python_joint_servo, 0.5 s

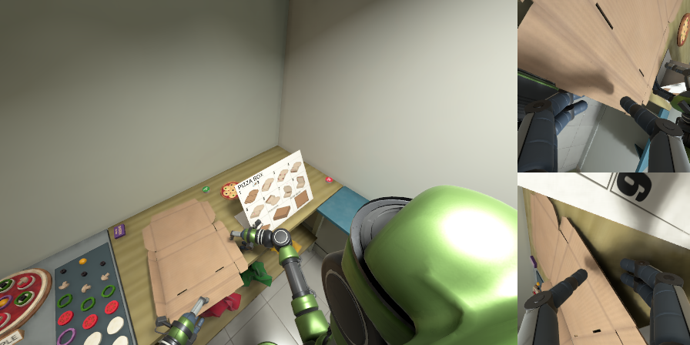R joints 19 -12 104 76 -60 94, 518 -201 898, 52 36 -77, -55 -55 -63, 46, tips 0 -32 145, 12 31 146, -12 31 147. L joints -14 -35 124 75 -42 95, 348 25 925, 40 -49 -77, 38 -68 63, 46, tips 0 32 146, 12 -31 146, -12 -31 146. Torso joints 686. Base. Head -33 41. Camera 102 -46 1699, 63 -41 -66, -54 -84 0
right.servo_j([0.338, -0.217, 1.820, 1.332, -1.049, 1.633])
right.gripper.move(0.046)
right.move_thumb(0.000, -0.032, 0.145)
right.move_index(0.012, 0.031, 0.146)
right.move_middle(-0.012, 0.031, 0.147)
left.servo_j([-0.250, -0.617, 2.163, 1.313, -0.734, 1.659])
left.gripper.move(0.046)
left.move_thumb(0.000, 0.032, 0.146)
left.move_index(0.012, -0.031, 0.146)
left.move_middle(-0.012, -0.031, 0.146)
torso.move(0.686)
base.move(0.000, 0.000, 0.000)
head.move(-0.571, 0.723)

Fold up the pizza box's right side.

right.servo_j([0.250, -0.238, 1.835, 1.320, -0.962, 1.651])
right.move_thumb(0.000, -0.033, 0.145)
right.move_index(0.012, 0.032, 0.146)
left.servo_j([-0.260, -0.612, 2.085, 1.392, -0.708, 1.555])
left.move_index(0.012, -0.030, 0.147)
